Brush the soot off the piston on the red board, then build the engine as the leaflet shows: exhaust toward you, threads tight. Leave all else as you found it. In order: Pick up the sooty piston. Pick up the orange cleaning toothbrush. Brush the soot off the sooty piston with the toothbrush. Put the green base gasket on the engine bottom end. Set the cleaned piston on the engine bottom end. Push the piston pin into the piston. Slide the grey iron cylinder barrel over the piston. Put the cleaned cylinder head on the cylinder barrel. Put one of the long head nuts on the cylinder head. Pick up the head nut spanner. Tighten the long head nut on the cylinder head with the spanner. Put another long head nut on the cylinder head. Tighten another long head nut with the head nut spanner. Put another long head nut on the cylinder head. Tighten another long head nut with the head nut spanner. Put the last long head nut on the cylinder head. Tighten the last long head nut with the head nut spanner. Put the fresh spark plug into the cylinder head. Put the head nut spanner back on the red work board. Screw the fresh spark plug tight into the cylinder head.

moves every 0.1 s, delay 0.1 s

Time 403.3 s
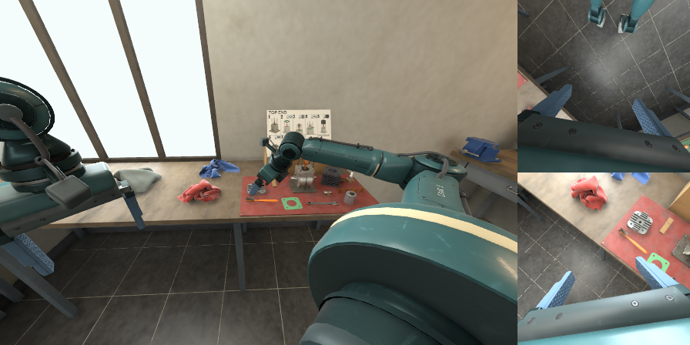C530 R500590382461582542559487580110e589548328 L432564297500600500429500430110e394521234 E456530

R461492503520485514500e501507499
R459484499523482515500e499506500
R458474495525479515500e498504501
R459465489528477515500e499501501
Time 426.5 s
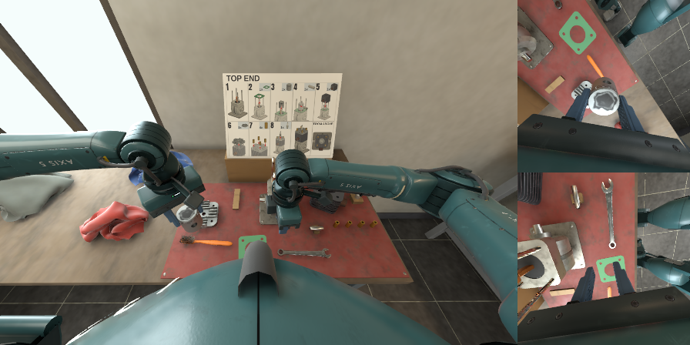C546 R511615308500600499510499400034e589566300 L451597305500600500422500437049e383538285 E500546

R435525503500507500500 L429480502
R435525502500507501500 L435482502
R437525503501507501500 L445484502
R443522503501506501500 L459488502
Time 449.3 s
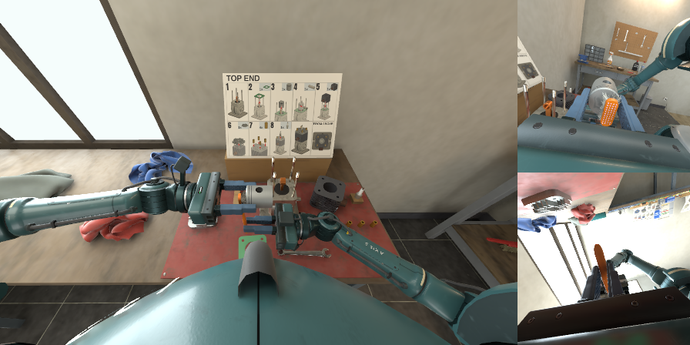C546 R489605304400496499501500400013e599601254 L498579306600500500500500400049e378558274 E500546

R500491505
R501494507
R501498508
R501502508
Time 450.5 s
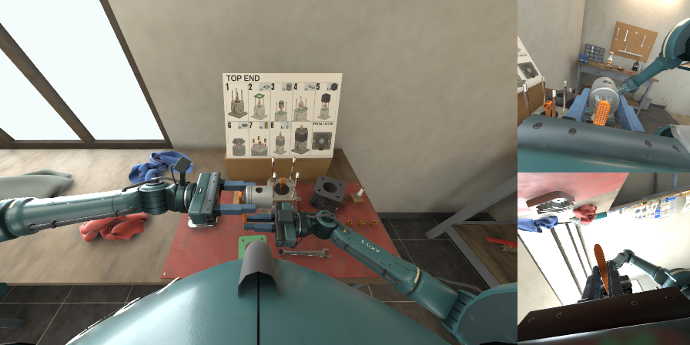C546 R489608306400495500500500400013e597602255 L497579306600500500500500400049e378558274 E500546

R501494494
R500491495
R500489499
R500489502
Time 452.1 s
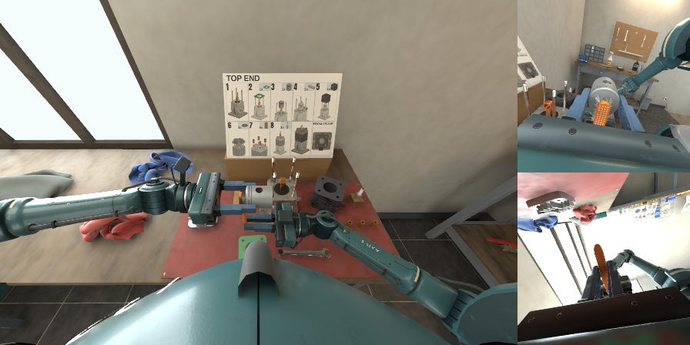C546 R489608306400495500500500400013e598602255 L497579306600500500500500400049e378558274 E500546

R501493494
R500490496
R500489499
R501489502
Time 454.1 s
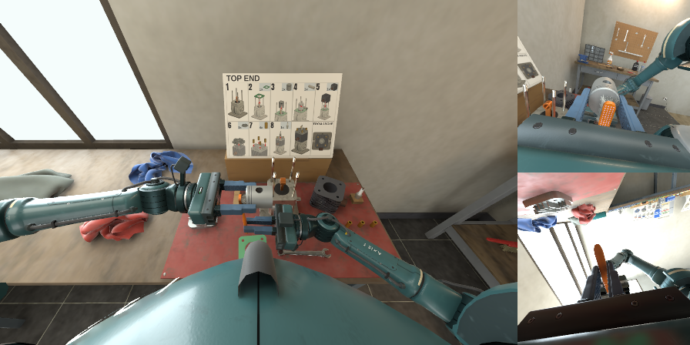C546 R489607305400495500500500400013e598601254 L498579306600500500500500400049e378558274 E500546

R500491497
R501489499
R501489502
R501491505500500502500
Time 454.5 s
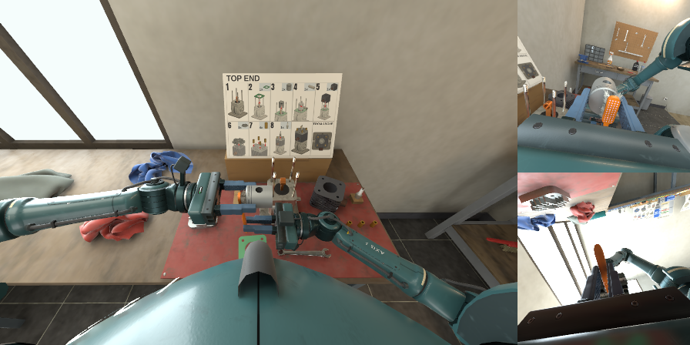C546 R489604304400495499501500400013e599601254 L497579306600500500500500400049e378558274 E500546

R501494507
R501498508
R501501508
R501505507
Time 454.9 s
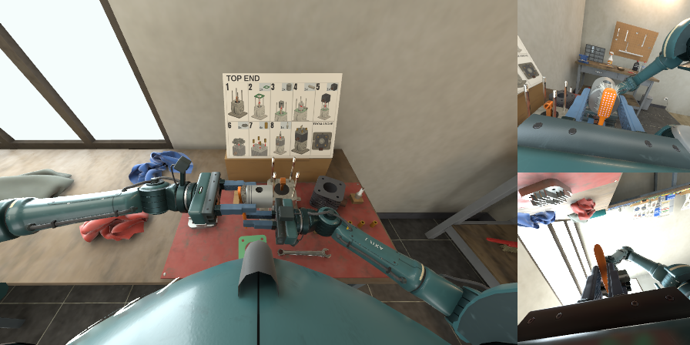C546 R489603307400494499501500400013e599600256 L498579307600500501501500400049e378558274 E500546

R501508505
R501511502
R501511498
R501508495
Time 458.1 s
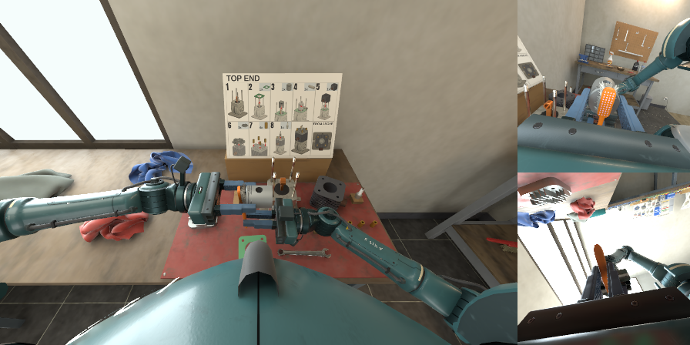C546 R489602307400493499501500400013e598601256 L497579306600500500500500400049e378558274 E500546

R501509504
R501510501
R501510498500500501500
R501508495
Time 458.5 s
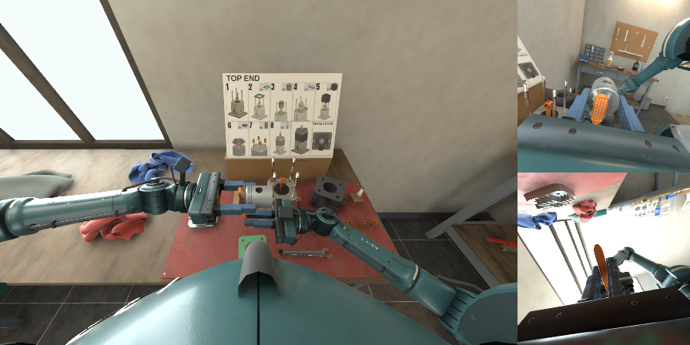C546 R489606308400493499501500400013e597602256 L497579306600500500500500400049e378558274 E500546

R501505493
R501501492
R500497492
R500493494
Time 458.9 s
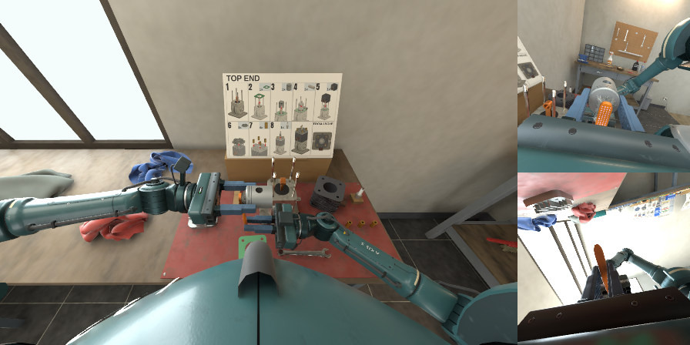C546 R489608305400493500500500400013e597603253 L497579306600500500500500400049e378558274 E500546

R500491496
R501489499
R501490502
R501491505
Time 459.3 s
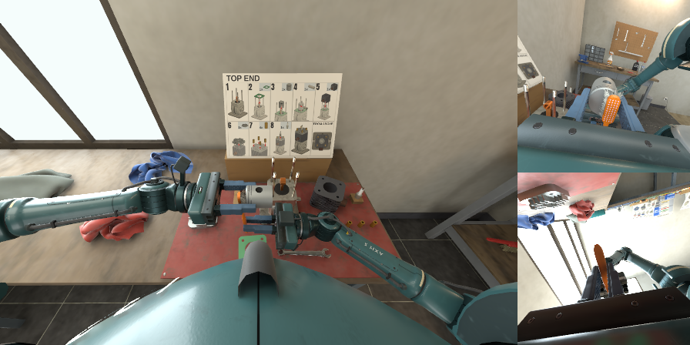C546 R489604304400493499501500400013e598602253 L497579306600500500500500400049e378558274 E500546

R500494507
R501498508
R501503508
R501506506500501501500
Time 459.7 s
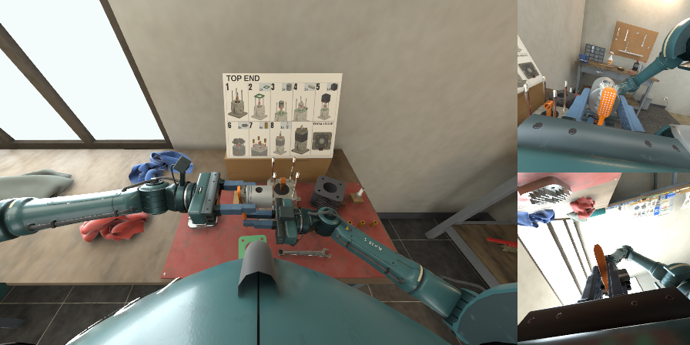C546 R489602307400493499501500400013e598601255 L497579306600500501501500400049e378558274 E500546

R501509504
R501510501
R501510498
R501508495
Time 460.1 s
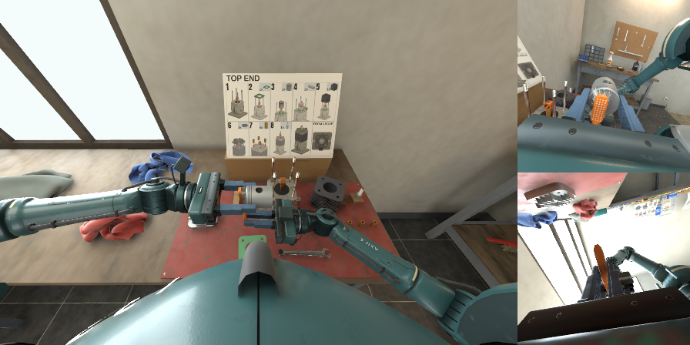C546 R489606308400492500500500400013e596602255 L497579306600500500500500400049e378558274 E500546

R500505493e502500496
R500501492
R500497492
R500493493
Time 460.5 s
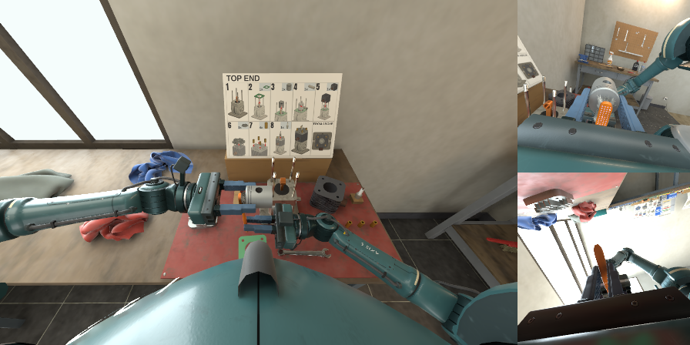C546 R489607305400492500500500400013e597602253 L497579306600500500500500400049e378558274 E500546

R500491496
R501490499
R501490502
R501491505
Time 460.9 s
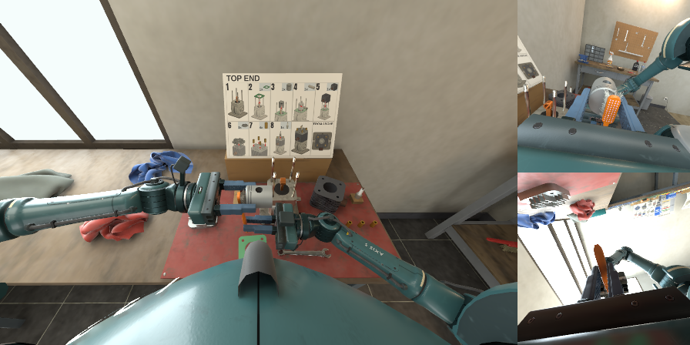C546 R489604304400493500500500400013e599601253 L497579306600500500500500400049e378558274 E500546

R500494507
R500499508
R500502507
R501506506500500501500
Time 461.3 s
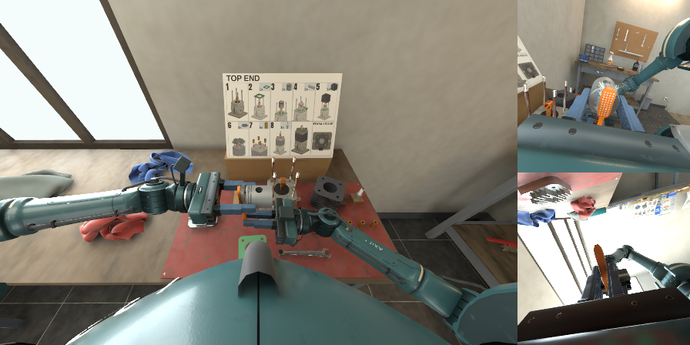C546 R489602307400492500500500400013e598601255 L497579306600500500500500400049e378558274 E500546

R501509504
R501510501
R501510498
R501508495
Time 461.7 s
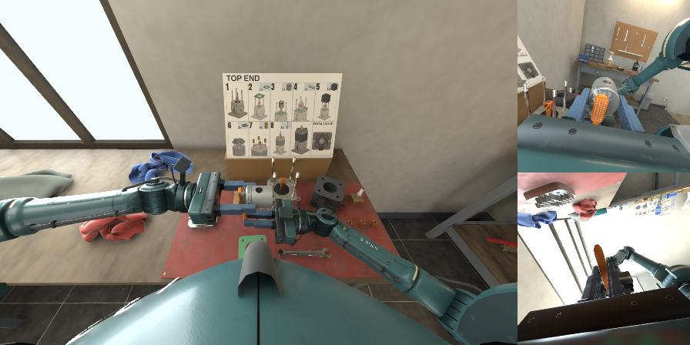C546 R489606308400492500500500400013e597602255 L497579306600500500500500400049e378558274 E500546

R501505493
R500501492
R500498492
hold
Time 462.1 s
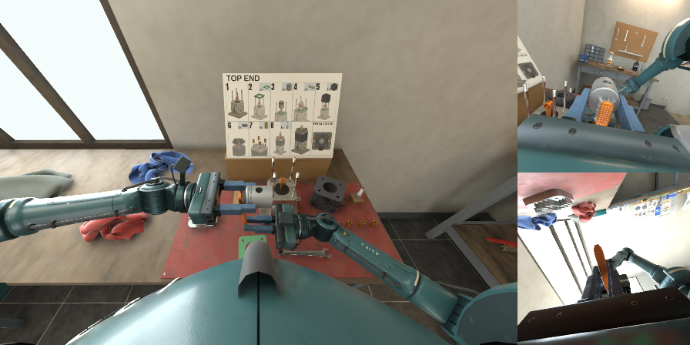C546 R489607305400492500500500400013e597603253 L497579306600500500500500400049e378558274 E500546

hold
hold
R496496502
R493494504500500501500
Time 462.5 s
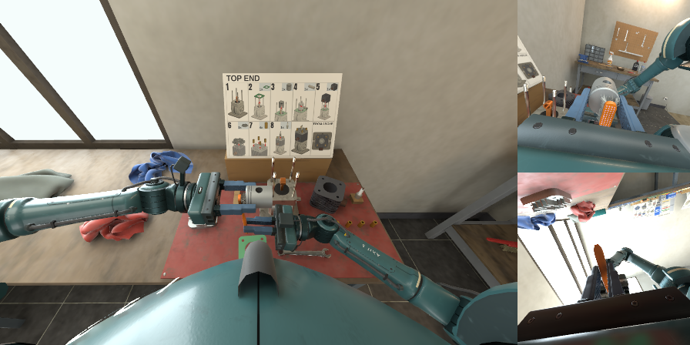C546 R489607305400492500500500400013e597602253 L497579306600500500500500400049e378558274 E500546

R493499504
R495508502
R498518501
R499525500
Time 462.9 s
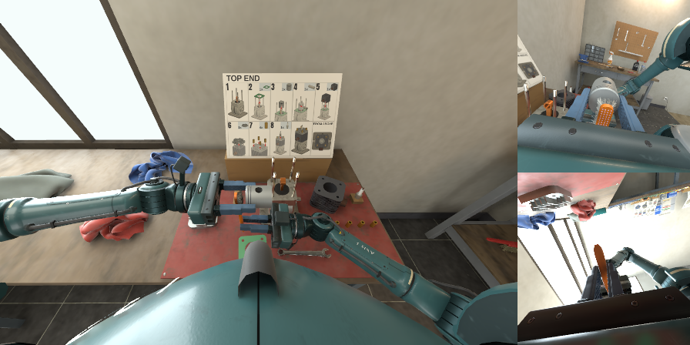C546 R486608306400491500500500400013e595604254 L497579306600500500500500400049e378558274 E500546

R500524500
R500518500
R500511500
hold
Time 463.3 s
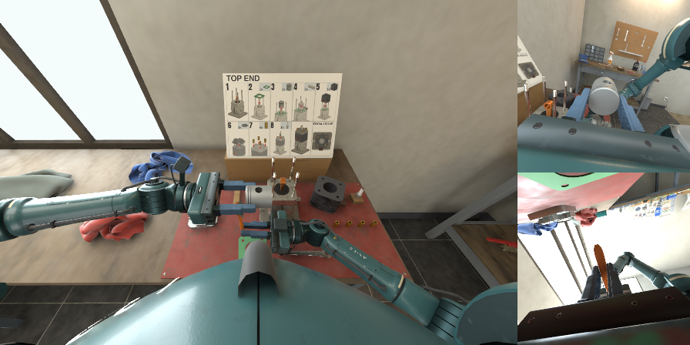C546 R486617306400491500500500400013e591606252 L497579306600500500500500400049e378558274 E500546

hold
hold
hold
R504506500 L494492500
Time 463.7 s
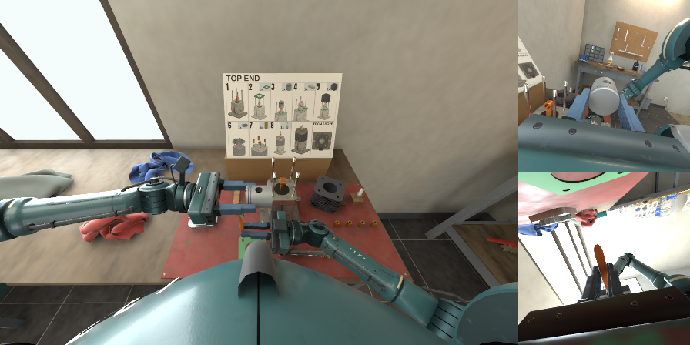C546 R486617306400491500500500400013e591606252 L497579306600500500500500400049e378558274 E500546

R509512500 L487485500
R515510499 L481480501500500502500
R518505500500500499500 L479481503500500504500
R514502500500500496500 L480487506500500508500
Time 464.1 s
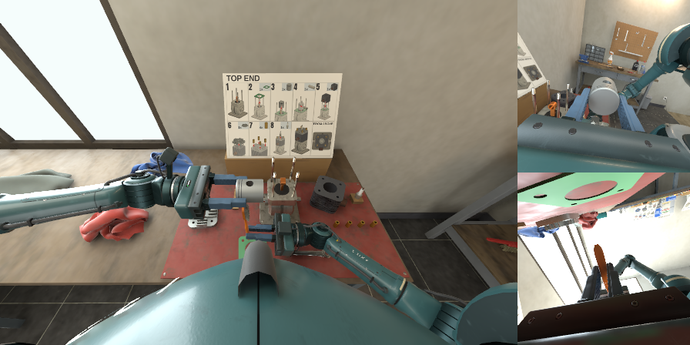C546 R490621306400491500500500400013e591606251 L491573307600503501501500400049e375554271 E500546

R505503500499500493500 L483496509500500512500
R495505499499500489500 L481502514500500517500
R487506499499500484500 L476504518500500522500
R481508498499500479500 L470505521500500528500
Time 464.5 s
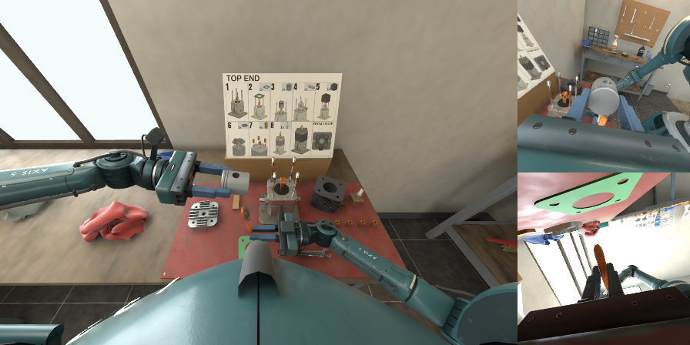C546 R491623306400504500500499400013e596603252 L483572311597523500500500400049e372543267 E500546

R478509498498500475500 L466505524500500532500e504461504
R480508499499501475500e506467555 L467505524500499530500e508463507
R483507499499501478500e499468553 L470504521500499527500
R484507498498500479500e489479541 L472504518500500525500
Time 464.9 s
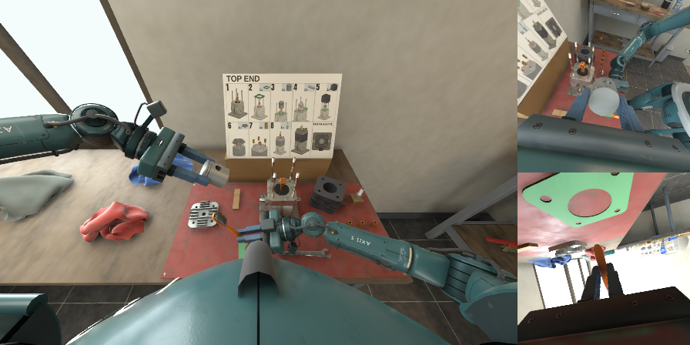C546 R482626305407538500499498400013e600593269 L469575321579561500500500400049e373528268 E500546

R481508497498500476500e475492533 L470503519500500526500
R477511498498502469500e458499533 L466503522500500529500
R474512499498503465500e442498537 L464502523500500531500e520476518
R474510500499504464500 L464502522500500531500e521482520
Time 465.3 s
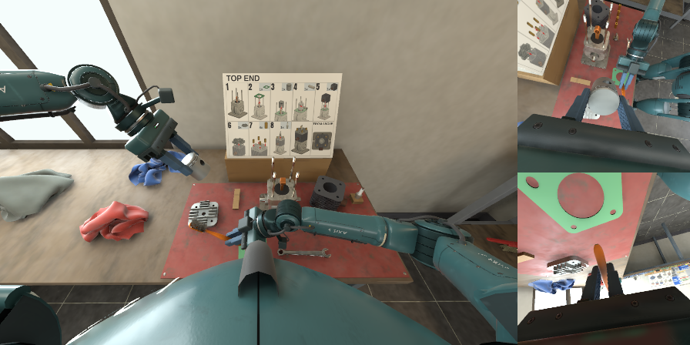C546 R474631303428570499498496400013e590588285 L455576329549587500500500400049e378516273 E500546

R476509499499503465500 L466502521500500529500
R480507498499503468500 L472500518500500524500
R483505497499502472500 L478499514500500519500e517490514
R487504497500501478500 L484500509499500514500e511498511
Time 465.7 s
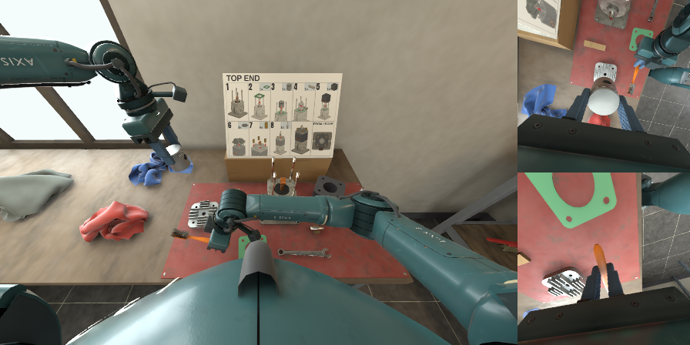C546 R464634303469595500492497400013e560584298 L442576338512599501501500400049e387509280 E500546

R490504498500501484500 L490500506499500509500e507501508
R493510498500501490500 L495500503500501505500e503501504
R496516499500501494500
R499521499500500497500
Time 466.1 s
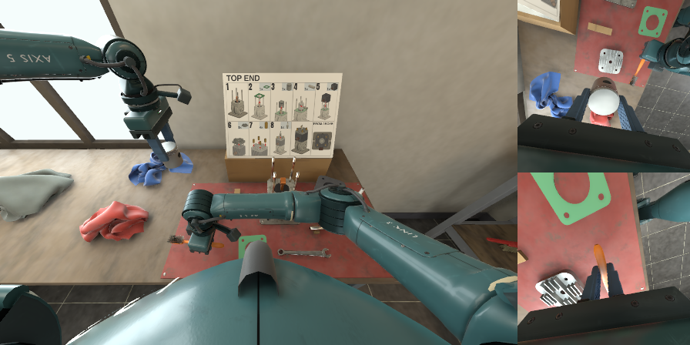C546 R460637302491600500490500400013e542579300 L438576340500600500500500400049e390508283 E500546

R499522500
R499518500
R500512499
R500508500 L500499500
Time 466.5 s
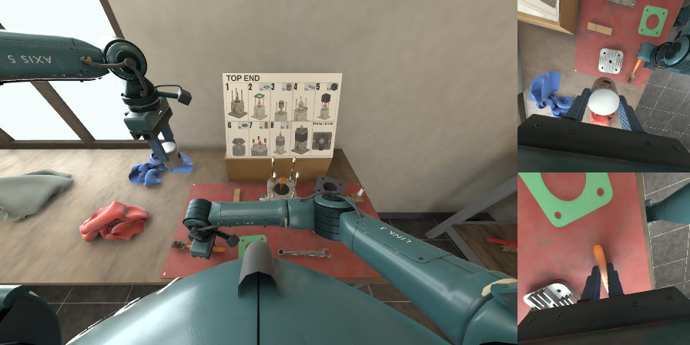C546 R460646302492600500490500400013e539582297 L438576340500600500500500400049e390508283 E500546

R501506501
R500504500
hold
hold
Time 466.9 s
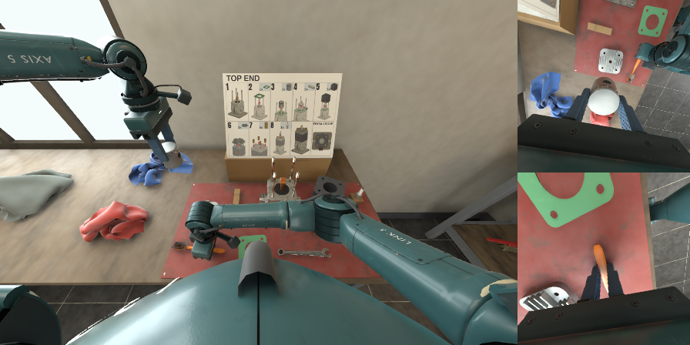C546 R460647302491600501490500400013e539583297 L438576340500600500500500400049e390508284 E500546

R501501500
R501501500500500498514
hold
hold
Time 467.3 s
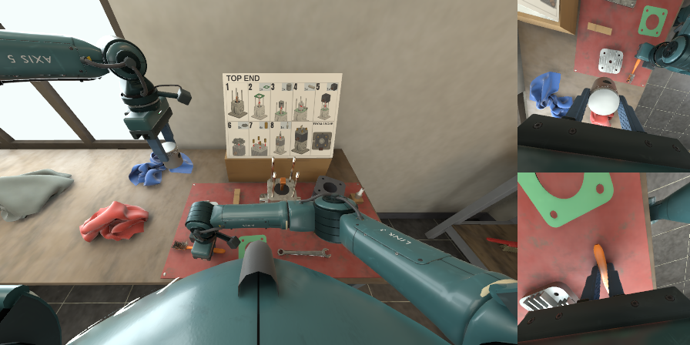C546 R460648302491600501490500400019e539583297 L438576340500600500500500400049e390508283 E500546

hold
hold
hold
R500493500
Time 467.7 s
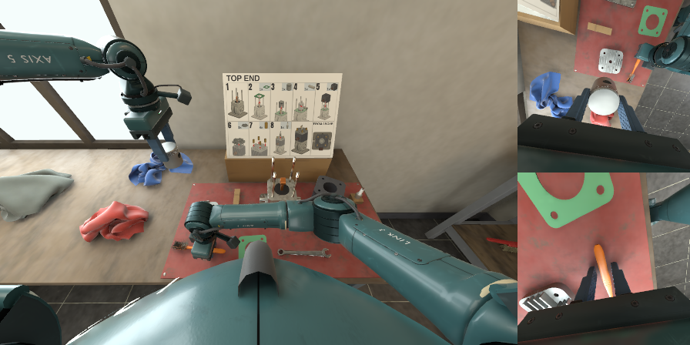C546 R460648302492600501490500400027e539583297 L438576340500600500500500400049e390508283 E500546

R500485500
R500474500
R500467500
R500465500
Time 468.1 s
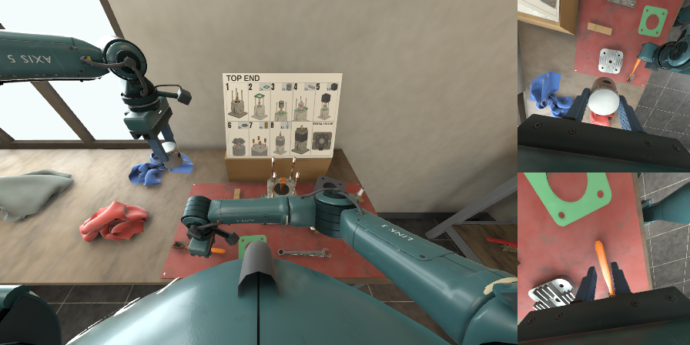C546 R460640302492600501490500400027e539581298 L438576340500600500500500400049e390508283 E500546

R500467500
R500473500
R500482500
R500491500
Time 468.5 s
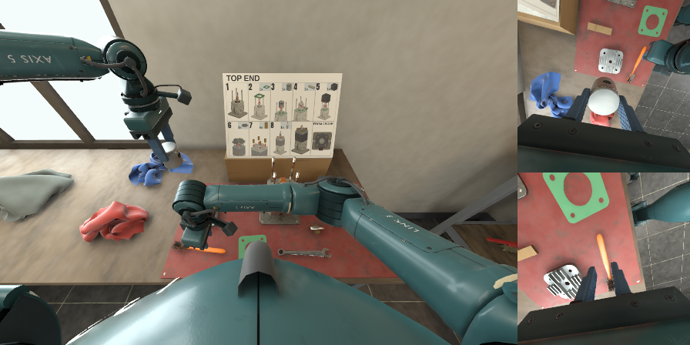C546 R460627302492600501490500400027e540575302 L438576340500600500500500400049e390508283 E500546

hold
hold
hold
B500498500
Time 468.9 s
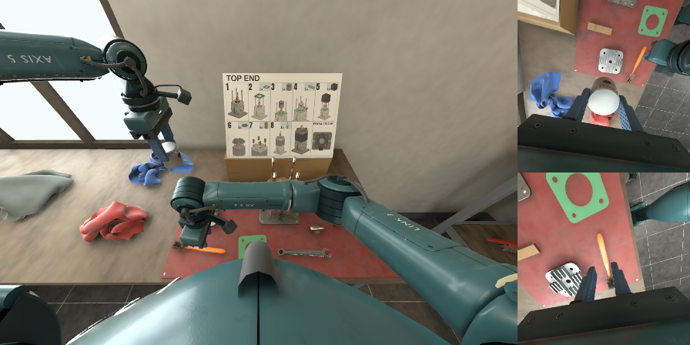C546 R460626302492600501490500400027e540574302 L438576340500600500500500400049e390508283 E500546

B499492500
B499483500
B498476500
B498472500
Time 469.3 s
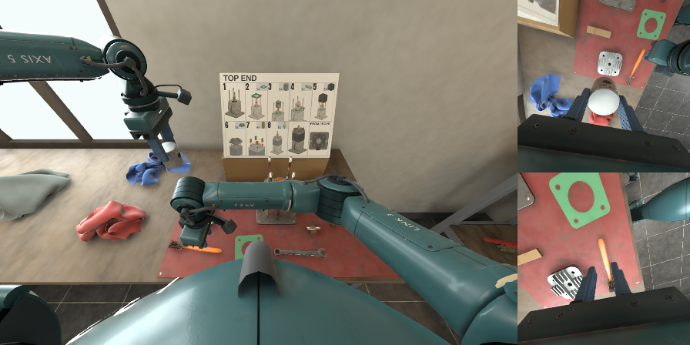C546 R460626302493600501490500400027e539574302 L438576340500600500500500400049e389508284 E500546

B498473500
B499478500
B499486500
hold
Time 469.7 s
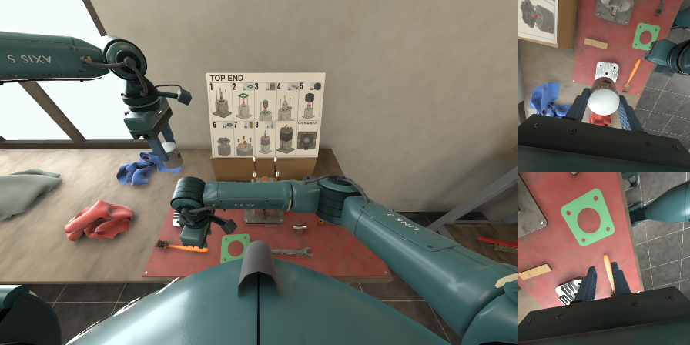C546 R460626302492600501490500400027e538574302 L438576340500600500500500400049e389508283 E500546

L499500500
hold
hold
hold
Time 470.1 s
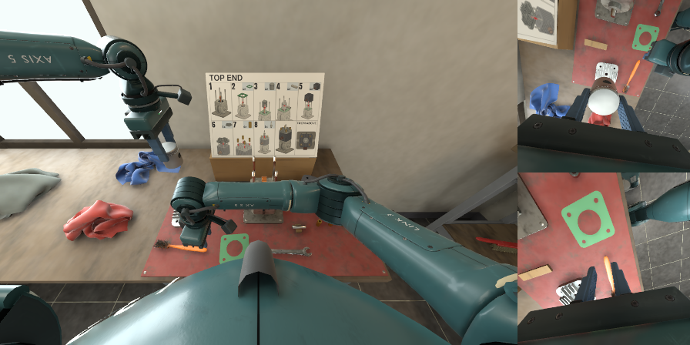C546 R460626302493600501490500400027e540574302 L438576340500600500500500400049e390508284 E500546

hold
hold
R505502501500499503540
R510503501500498507540
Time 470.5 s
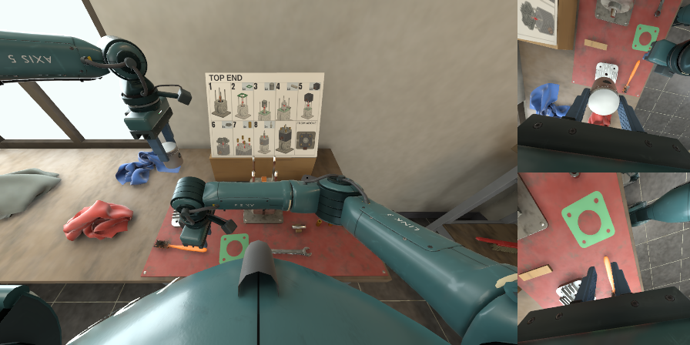C546 R460626302492600501491500400028e540574302 L438576340500600500500500400049e390508284 E500546

R518505502499496512540
R523506502499495516540
R530508503500493520540
R533509502500493522540
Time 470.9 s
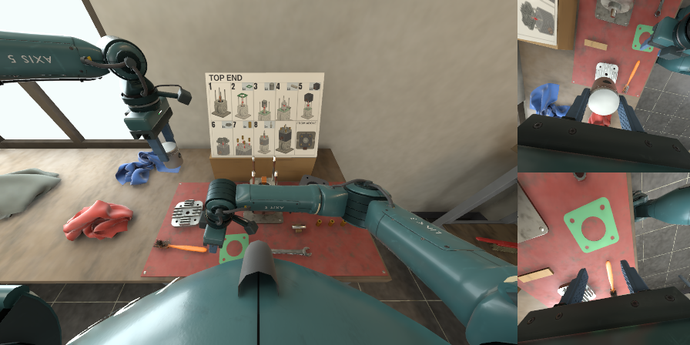C546 R468628303473596499497498400064e555578302 L438576340500600500500500400049e390508283 E500546

R532508502501494521540
R527506502501495518533
R519504502501496513500
R513503501500497508500
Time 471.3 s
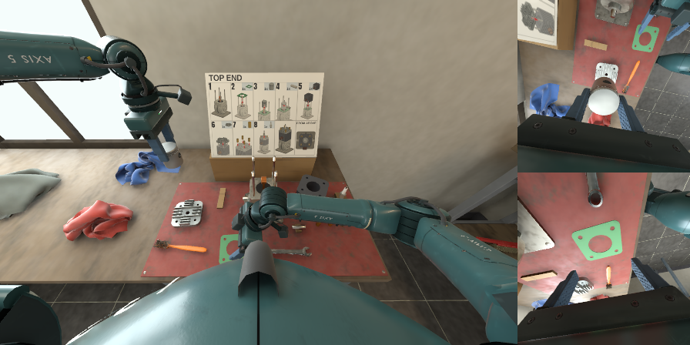C546 R481631304447585496506499400100e582583294 L438576340500600500500500400049e390508284 E500546

R506502501500498504500
R502501500
hold
hold
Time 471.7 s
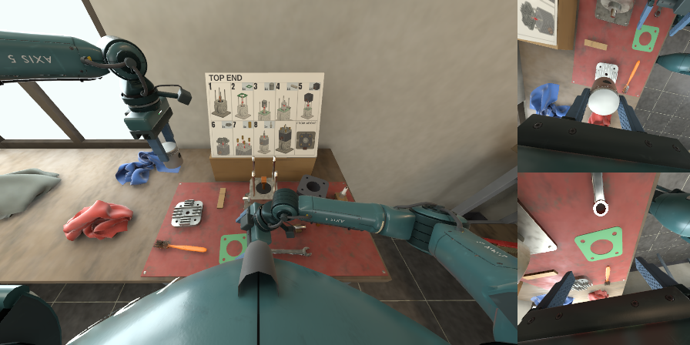C546 R483632304443582495508500400110e588584290 L438576340500600500500500400049e390508284 E500546

hold
hold
hold
R500508500
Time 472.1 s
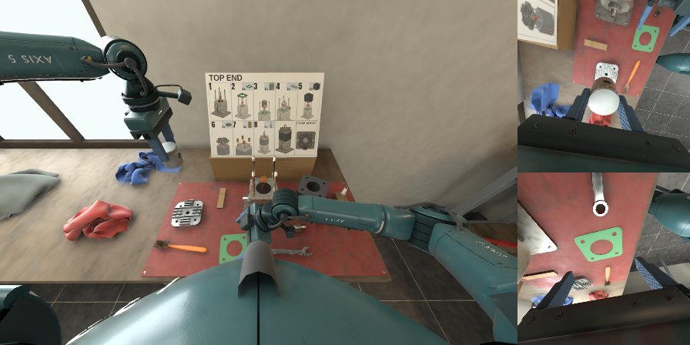C546 R483632304443582495508500400110e588583290 L438576340500600500500500400049e390508284 E500546

R500517500
R500526499500499500500
R500527499
R500524499
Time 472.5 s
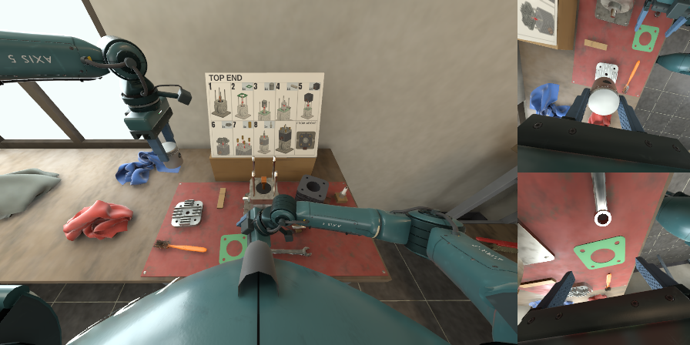C546 R483640304443582495509500400110e587586289 L438576340500600500500500400049e390508284 E500546

R500517500
R500511500
R500506500
R501504500
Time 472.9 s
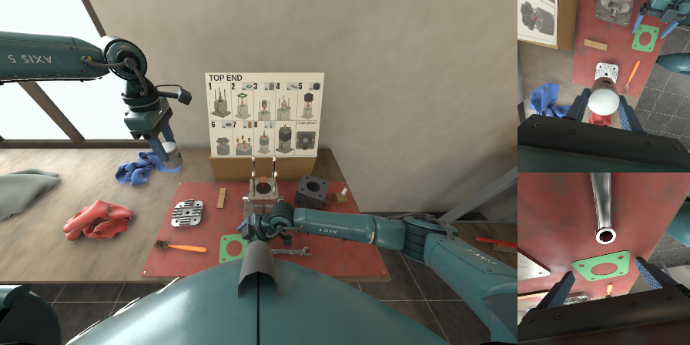C546 R483646304443582495509500400110e586588287 L438576340500600500500500400049e390508284 E500546

R501503500
R501504500
hold
hold
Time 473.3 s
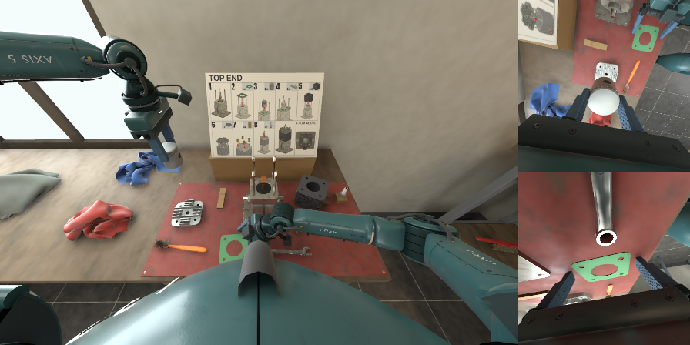C546 R483646304442582494509500400110e586589287 L438576340500600500500500400049e390508284 E500546

R501503500501500499480
hold
hold
hold
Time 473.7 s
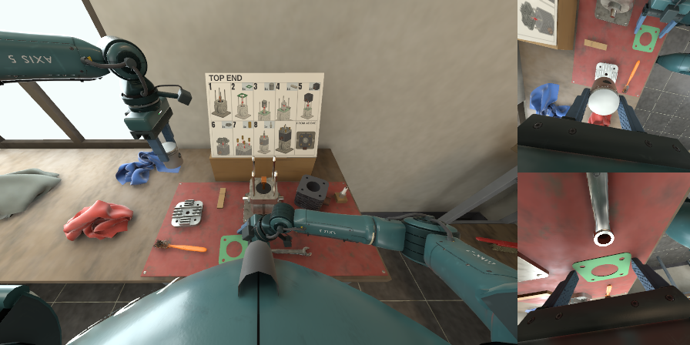C546 R483646304443582494509500400096e586589287 L438576340500600500500500400049e390508284 E500546

hold
R501504501500500500492
hold
hold
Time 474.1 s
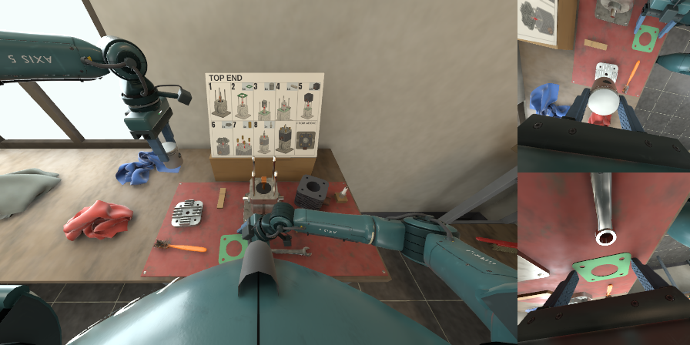C546 R483646304442581494509500400095e586589287 L438576340500600500500500400049e390508284 E500546

hold
R501494500
R501484500
R499471500
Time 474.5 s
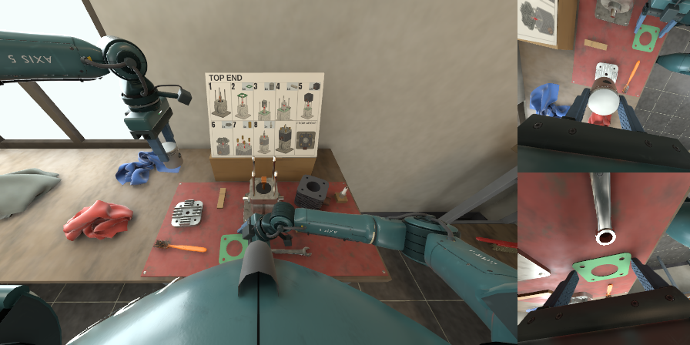C546 R483645304443582494509500400095e586588287 L438576340500600500500500400049e390508283 E500546

R499464500
R499453500500500500500
R500443501500501500500
R500435500
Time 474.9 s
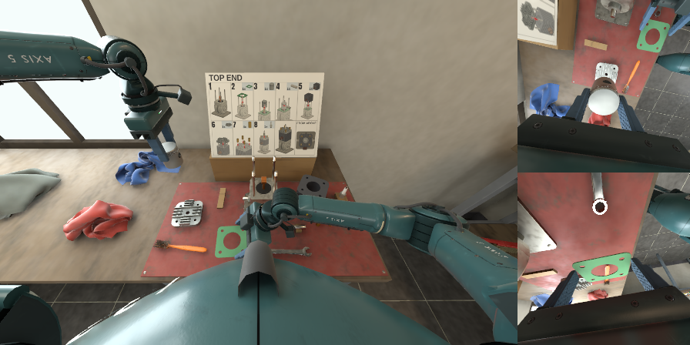C546 R483628304443582495509500400095e588584290 L438576340500600500500500400049e390508284 E500546

R500432500500501500500
R499432500500501500500
R500435501499501501500
R504445506499501501500
